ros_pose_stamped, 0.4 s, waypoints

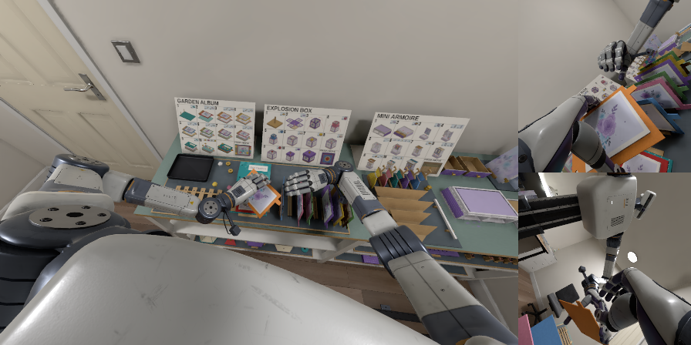R 441 30 219, -39 82 -42, -60 12 79, 21, tips 15 29 124, 21 65 125, 4 64 125, -12 64 121, -27 66 110. L 426 151 154, 51 -23 -83, -72 42 -55, 96, tips 16 18 119, 22 -115 119, 4 -112 122, -13 -114 118, -28 -106 101. Base. Head 21 55. Camera 118 28 771, 54 20 -82, 36 -93 0
right_pose: {position: {x: 0.4411, y: 0.0303, z: 0.2194}, orientation: {x: -0.388, y: 0.748, z: 0.537, w: 0.020}}
right_gripper: {position: 0.0209}
right_thumb: {thumb_x: 0.0149, thumb_y: 0.0287, thumb_z: 0.1241}
right_index: {index_x: 0.0211, index_y: 0.0648, index_z: 0.1252}
right_middle: {middle_x: 0.0038, middle_y: 0.0645, middle_z: 0.1252}
right_ring: {ring_x: -0.0125, ring_y: 0.0644, ring_z: 0.1212}
right_little: {little_x: -0.0274, little_y: 0.0661, little_z: 0.1095}
left_pose: {position: {x: 0.4257, y: 0.1511, z: 0.1543}, orientation: {x: -0.482, y: 0.826, z: -0.236, w: 0.170}}
left_gripper: {position: 0.0960}
left_thumb: {thumb_x: 0.0156, thumb_y: 0.0180, thumb_z: 0.1194}
left_index: {index_x: 0.0215, index_y: -0.1151, index_z: 0.1190}
left_middle: {middle_x: 0.0040, middle_y: -0.1116, middle_z: 0.1218}
left_ring: {ring_x: -0.0129, ring_y: -0.1135, ring_z: 0.1180}
left_little: {little_x: -0.0283, little_y: -0.1059, little_z: 0.1013}
base: {forward: 0.0000, left: 0.0000, turn_left: 0.000}
head: {pan: 0.364, tilt: 0.958}

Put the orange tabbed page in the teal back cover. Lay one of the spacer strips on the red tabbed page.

right_pose: {position: {x: 0.4556, y: -0.0463, z: 0.2128}, orientation: {x: -0.315, y: 0.868, z: 0.376, w: 0.081}}
right_gripper: {position: 0.0206}
right_thumb: {thumb_x: 0.0150, thumb_y: 0.0285, thumb_z: 0.1244}
right_index: {index_x: 0.0211, index_y: 0.0646, index_z: 0.1252}
right_middle: {middle_x: 0.0039, middle_y: 0.0646, middle_z: 0.1251}
right_ring: {ring_x: -0.0124, ring_y: 0.0637, ring_z: 0.1213}
right_little: {little_x: -0.0273, little_y: 0.0665, little_z: 0.1095}
left_pose: {position: {x: 0.4390, y: 0.1718, z: 0.1150}, orientation: {x: -0.621, y: 0.761, z: -0.152, w: 0.106}}
left_thumb: {thumb_x: 0.0148, thumb_y: 0.0140, thumb_z: 0.1206}
left_index: {index_x: 0.0214, index_y: -0.1081, index_z: 0.1222}
left_middle: {middle_x: 0.0040, middle_y: -0.1096, middle_z: 0.1228}
left_ring: {ring_x: -0.0129, ring_y: -0.1105, ring_z: 0.1190}
left_little: {little_x: -0.0284, little_y: -0.1064, little_z: 0.1009}
base: {forward: 0.0000, left: -0.0001, turn_left: 0.000}
head: {pan: 0.363, tilt: 0.958}
